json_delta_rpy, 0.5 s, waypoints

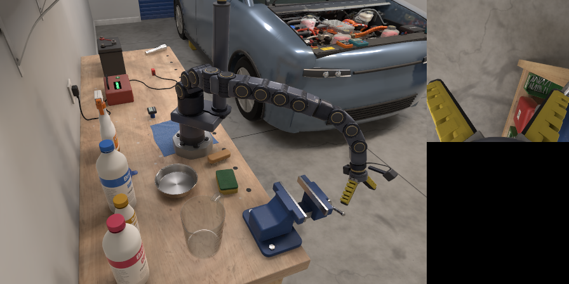R 77 632 79, 23 31 -92, 83 -56 2, 88. Camera 820 480 765, -71 -34 -62, -43 90 1

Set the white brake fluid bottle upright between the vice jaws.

{"arm": {"position": {"x": -6.1, "y": -1.9, "z": 28.7}, "rotation": {"roll": 0.3, "pitch": 0.1, "yaw": 0.1}, "grip": 0.64}}
